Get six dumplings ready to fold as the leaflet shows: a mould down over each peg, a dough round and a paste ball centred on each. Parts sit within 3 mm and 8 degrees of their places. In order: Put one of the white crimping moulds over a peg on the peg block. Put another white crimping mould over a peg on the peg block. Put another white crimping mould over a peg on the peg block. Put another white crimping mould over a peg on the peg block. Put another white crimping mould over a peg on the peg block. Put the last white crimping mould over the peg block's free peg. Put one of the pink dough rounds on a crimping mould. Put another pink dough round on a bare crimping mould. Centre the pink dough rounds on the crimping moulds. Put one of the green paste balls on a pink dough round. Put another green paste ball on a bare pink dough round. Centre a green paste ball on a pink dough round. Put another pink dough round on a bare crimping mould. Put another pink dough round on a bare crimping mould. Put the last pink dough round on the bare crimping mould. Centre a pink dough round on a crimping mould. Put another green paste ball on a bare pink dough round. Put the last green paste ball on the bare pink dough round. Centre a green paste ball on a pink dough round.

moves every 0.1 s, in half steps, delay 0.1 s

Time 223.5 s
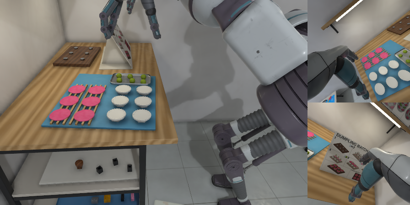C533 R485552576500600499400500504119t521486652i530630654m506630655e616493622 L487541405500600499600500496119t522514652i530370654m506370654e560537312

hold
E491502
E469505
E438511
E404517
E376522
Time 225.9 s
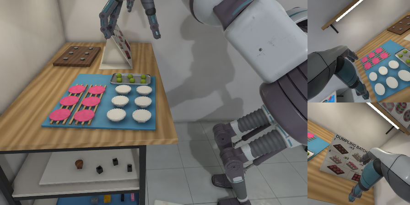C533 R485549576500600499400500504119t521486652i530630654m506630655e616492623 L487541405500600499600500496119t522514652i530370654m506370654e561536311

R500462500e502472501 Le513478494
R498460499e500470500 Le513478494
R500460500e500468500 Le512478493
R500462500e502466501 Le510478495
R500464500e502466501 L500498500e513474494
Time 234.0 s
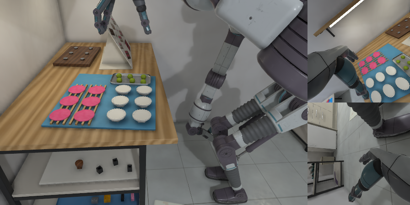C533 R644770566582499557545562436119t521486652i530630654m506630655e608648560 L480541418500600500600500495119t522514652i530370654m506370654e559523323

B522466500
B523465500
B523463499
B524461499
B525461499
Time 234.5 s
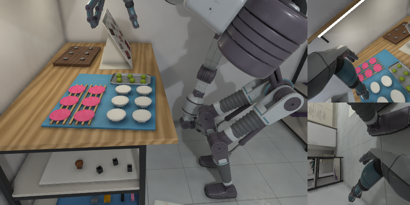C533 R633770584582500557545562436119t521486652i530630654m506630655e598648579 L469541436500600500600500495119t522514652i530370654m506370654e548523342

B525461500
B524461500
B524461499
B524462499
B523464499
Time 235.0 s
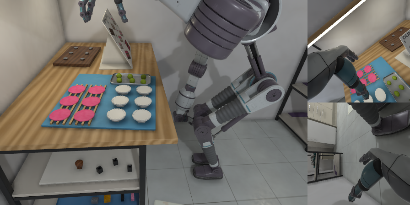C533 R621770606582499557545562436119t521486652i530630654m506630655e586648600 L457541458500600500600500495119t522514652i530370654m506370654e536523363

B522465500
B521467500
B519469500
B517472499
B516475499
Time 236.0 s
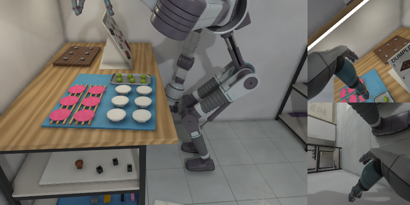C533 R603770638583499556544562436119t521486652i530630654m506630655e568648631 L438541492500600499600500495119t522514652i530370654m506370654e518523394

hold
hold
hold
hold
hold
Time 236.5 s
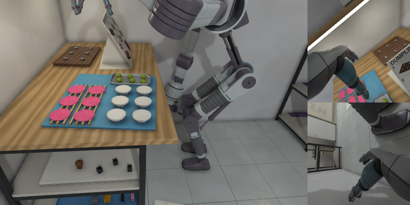C533 R602770640583499556544562436119t521486652i530630654m506630655e567648633 L437541493500600499600500495119t522514652i530370654m506370654e517523396

hold
E503499
E518496
E543489
E575481
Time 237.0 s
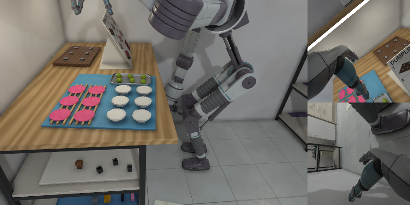C533 R602770640582499557545562436119t521486652i530630654m506630655e567648633 L437541493500600500600500495119t522514652i530370654m506370654e517523396

E605473
E631467
E650462
E660459
E661459
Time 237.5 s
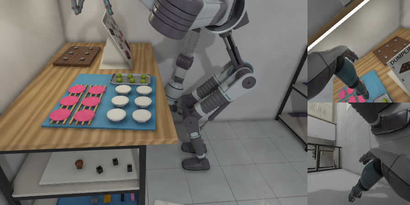C533 R602770640582499557545562436119t521486652i530630654m506630655e567648633 L437541493500600500600500495119t522514652i530370654m506370654e517523396

E653461
E637465
E613471
E583479
E549487
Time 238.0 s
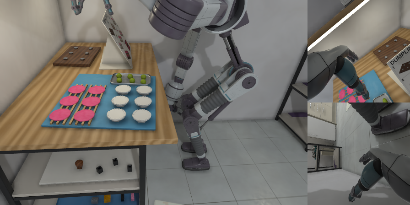C533 R602770640582499557545562436119t521486652i530630654m506630655e567648633 L437541493500600500600500495119t522514652i530370654m506370654e517523396

hold
hold
hold
hold
hold
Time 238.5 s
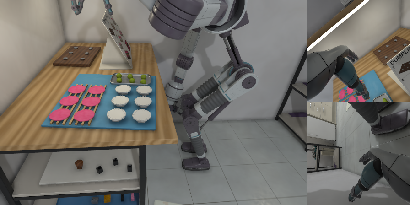C533 R602770640582499557545562436119t521486652i530630654m506630655e567648633 L437541493500600500600500495119t522514652i530370654m506370654e517523396

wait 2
Le505488499
Le511476497
Le514470496
Le514470496
L500498500e513470498
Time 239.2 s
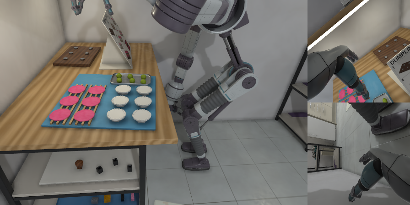C533 R602770640582499557545562436119t521486652i530630654m506630655e568648633 L437541493501600499600499495119t522514652i530370654m506370654e518519395

Le513472498
Le513474498
Le513474498
Le515470497
Le514470499
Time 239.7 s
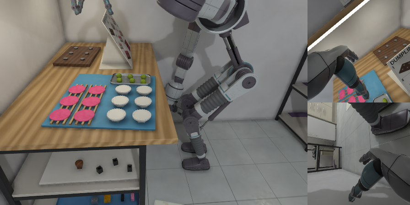C533 R602770640582499557545562436119t521486652i530630654m506630655e567648633 L437541493501600499600499495119t522514652i530370654m506370654e522511395

Le511474502
Le513470501
Le513470501
L500498500
hold
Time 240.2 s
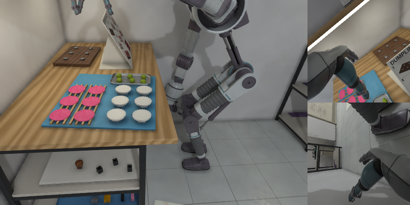C533 R602770640582499557545562436119t521486652i530630654m506630655e567648632 L437541493501600500600499495119t522514652i530370654m506370654e525503395

hold
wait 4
Li502500500m501500500
Li503500500m502500500
Li503500500m503500500
hold
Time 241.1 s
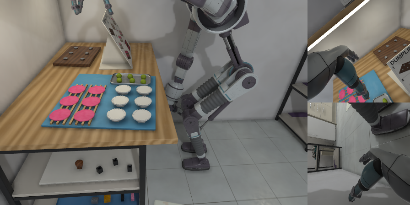C533 R602770640582499557545562436119t521486652i530630654m506630655e567648632 L437541493500600500600499495119t522514652i532371654m507370654e525503395

hold
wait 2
L509506484499504502500t500499500i500504501m500502500
L519512467499508506500t500495501i500508501m500505500e537542473
L529518445499512509500t500492501i500510500m500508500e559572458
L539524428498516511500t500490501i500510500m500510500
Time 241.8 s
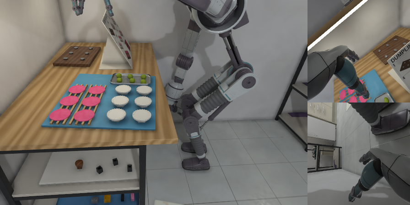C533 R602770640582500557545562436119t521486652i530630654m506630655e567648632 L439542490498600499600501492117t522512652i533375655m509372654e529507392

L544528415498518511500t500490500i500510500m500511500
L549530411498518511500t500490500i500505500m500511500
L550532409498516511500t500495500i500505500m500505500
L550534409498516511500t500495500i501504500m500505500
L550536409499518509500i500501500m500501500
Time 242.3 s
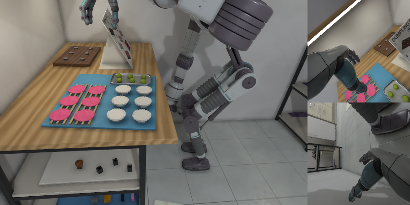C533 R602770640582499557545562436119t521486652i530630654m506630655e567648633 L450549469488599498596512476088t522497653i533388655m509388654e558527381

L550536409498518511500t500488500i500504500m500506499e634570499
L550538409498516511500t499498500i500501500m500502500e628568509
L549538411498516511500t500494500i500504500m500504500e622566517
Re498500499 L547540410499518509500t500504500i500499500m500500501e615560525
L546544411499518509500t500503500i500499500e606556529
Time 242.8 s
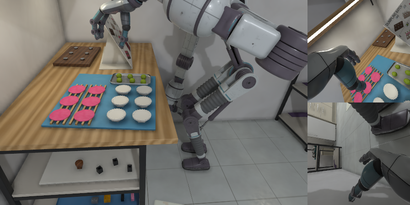C533 R602770640582500557545562436119t521486652i530630654m506630655e567648633 L464559445477597500590521461076t521489653i534393655m509392654e594545382

L546546411498518511500m500499500e598552534
L548548412498518511500e585554537
L547548414498516511500e575554538
L546550416498516511500e570532535
L544552415497518510500e559516529
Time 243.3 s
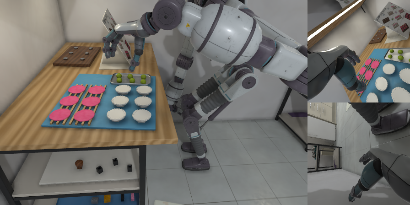C533 R602770640582500557545562436119t521486652i530630654m506630655e567648633 L476571422467594503579530447079t521492653i534392655m509392654e619561391

L544554415497518510500e546526529
L545558418497518510500e532536528
L544558419497518510500e529518521
L541560420498516508500e523510516
L539558423499516509500e516502509
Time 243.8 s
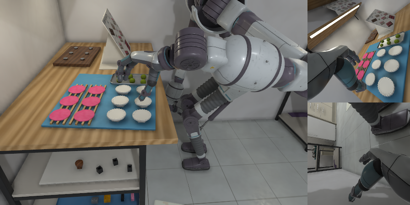C533 R602770640582499557545562436119t521486652i530630654m506630655e567648633 L488585400458590508566536434080t521492653i534392655m509392654e632568400

L534550437498514508500e510494503
L527538449497510505500e506494501
L516524468e500500500
L508514482
L502506492
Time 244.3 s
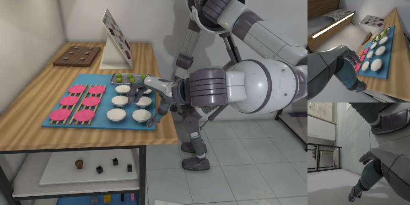C533 R602770640582499557545562436119t521486652i530630654m506630655e567648633 L496597385453587512556540427080t521492653i534392655m509392654e634569401

L501502498
hold
hold
L484502512500496493500
L467506525500490484500
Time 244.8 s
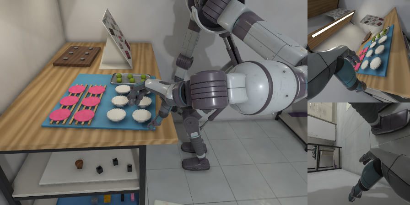C533 R602770640582499557545562436119t521486652i530630654m506630655e567648633 L497598384453588511556539427080t521492653i534392655m509392654e634569401

L448512542498482476500
L435516553496476470500
L424516565497474468500e441424454
L418518566497474468500e421426452
L428518558497476468500e412432456
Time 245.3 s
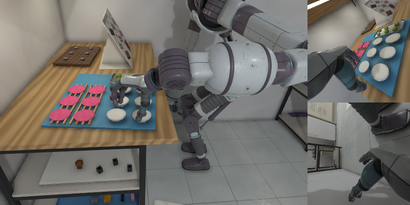C533 R602770640582500557544562436119t521486652i530630654m506630655e567648633 L483601394474596504575523438080t521492653i534392655m509392654e625553392

L443514548499476469500
L461506531498478476500
L477502517498484483500
L492502507499492490500
L496500502
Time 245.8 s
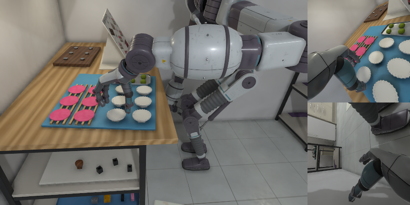C533 R602770640582499557545562436119t521486652i530630654m506630655e568648633 L471605405499600500589501455080t521492653i534392655m509392654e605540384

hold
hold
L502516501
L503534502
L502538501
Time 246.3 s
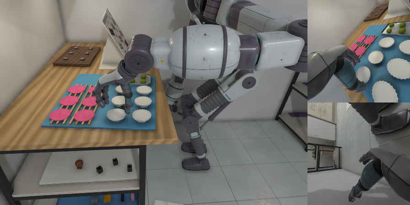C533 R602770640582499557545562436119t521486652i530630654m506630655e568648633 L471607405500600500589500455080t521492653i534392655m509392654e604539383

L500532500t500498500i500502500m500502500
L499522502i500501500m500501500e497506501
L500512500t500493500i500503500m500503500
L500504500t500499500i500501500m500501500
Lt500495500i500503500m500503500
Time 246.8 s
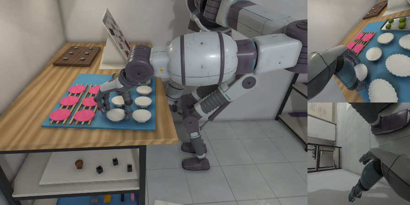C533 R602770640582499557545562436119t521486652i530630654m506630655e567648633 L471613405500600500589500455073t522488653i533394655m509394654e604539383

Lt500499500i500502500m500502500
Lt500496500i500505500m500505500
Lt500494500i500507500m500507500
Lt500496500i500509500m500505500
Lt500498500i500501500m500501500
Lt500492499i500501499m500502499
Lt501486499i499503500m500504499
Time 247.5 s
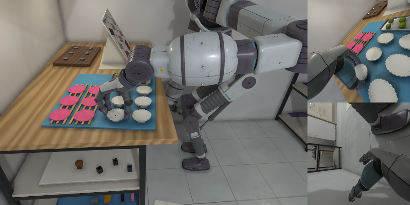C533 R602770640582499557545562436119t521486652i530630654m506630655e567648633 L471613405500600500589500455066t522486653i534401655m509400655e604539383

Lt501485499i499506500m500506499
Lt501485499i499508500m500508499
Lt500486499m500509499
hold
hold
L500482500500504500500
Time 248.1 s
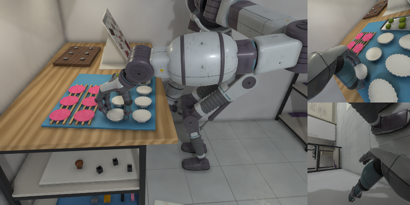C533 R602770640582499557545562436119t521486652i530630654m506630655e567648633 L471613405500600500589500455064t522484653i533400655m509400655e604539383

L498462503500510500500
L489446519500514500500
L476444542500518500500
L459460567500520500500e443496490
L447480585501520498500e422492487
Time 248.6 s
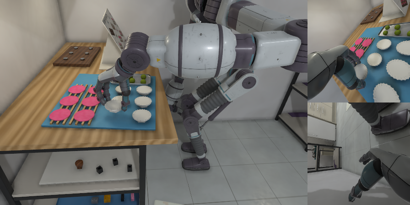C533 R602770640582499557544562436119t521486652i530630654m506630655e567648633 L469603409499600500584500446064t522484653i533400655m509400655e600539382

L442494593501520498500e412490489
L443500594500520500500
L443500594500520500500
L443500594500520500500
L442500596502518501500
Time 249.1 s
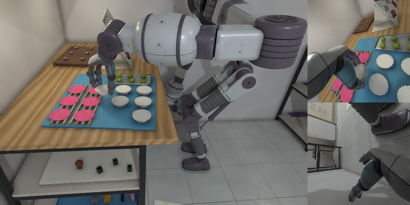C533 R602770640582500557544562436119t521486652i530630654m506630655e567648633 L454601433500600500573500432064t522484653i533400655m509400655e577536380

L442500596502518501500
L445500595500520500500
L445498595500520500500e395484518
L445498595501520503500e397482526
L445498595501520503500e397484531
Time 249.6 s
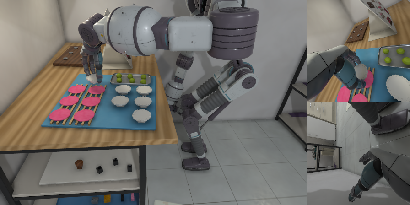C533 R602770640583499556544562436119t521486652i530630654m506630655e567648633 L439601459501600500559499420064t522484653i533400655m509400655e549532383

L447500596500520500500e398486536
L447498596502520501500e400490542
L449498597502520501500e401492547
L450500598500520500500e403494553
L450500598499518502500e404496558
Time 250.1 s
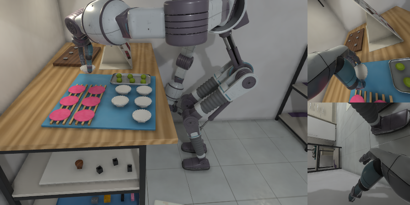C533 R602770640583500557544562436119t521486652i530630654m506630655e567648633 L425601481500600500545500411064t522484653i533400655m509400655e521528393

L450500598501518503500e409498563
L452500599502520501500e410500568
L452498599502520501500e415502571
L455502599500516500500e421506572
L455500599499510502500e427502575
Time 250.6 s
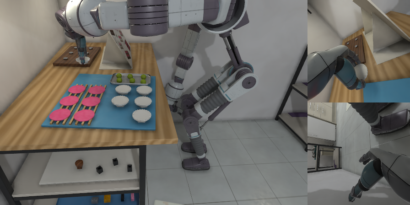C533 R602770640583499556544562436119t521486652i530630654m506630655e567648632 L410601510501600500526500403064t522484653i533400655m509400655e496528410

L456498601501506503500e429498579
L456498601e436498579
L457500600e439500582
Re497500494 L457498600e445500584
L458500601e447500587
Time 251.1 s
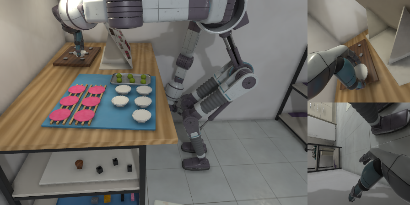C533 R602770640582500557544562436119t521486652i530630654m506630655e568648634 L398601537500600500521500402064t522484653i533400655m509400655e477528432

L458500601e454500589
Re499500497 L458502601e455506594
L458500601e457506600
L458502601e463510601
L458498601e469506602
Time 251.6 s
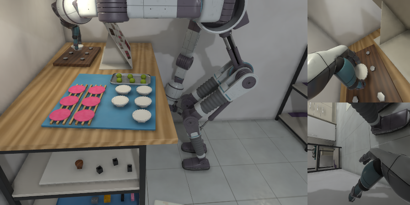C533 R602770640583499556544562436119t521486652i530630654m506630655e567648633 L386602564501600500521500402064t522484653i533400655m509400655e464529457

L460502597e470510608
L462506591e477516604
Re499500497 L470514573500498500500e485520586
L479522548e493518561
L487522523501500503500e499514530
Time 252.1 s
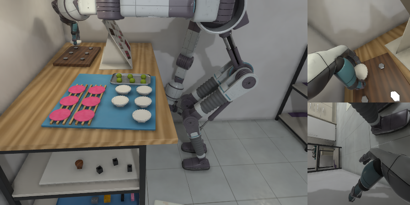C533 R602770640582500557544562436119t521486652i530630654m506630655e568648633 L376603589501600500521499402064t522484653i533400655m509400655e457533485

Re498500496 L495518504
hold
L501504498
hold
hold
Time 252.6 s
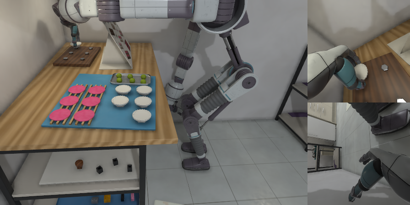C533 R602770640582499557545562436119t521486652i530630654m506630655e567648633 L374606591500600500521500402064t522484653i533400655m509400655e457535488

hold
hold
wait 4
L497502498
L494506499
L494508499
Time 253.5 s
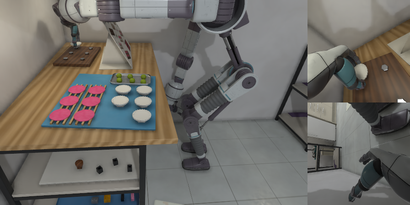C533 R602770640582499557545562436119t521486652i530630654m506630655e567648633 L374606591500600500521500402064t522484653i533400655m509400655e457536489

L496510500
L498510499
L500512500
L500512500
L500512500
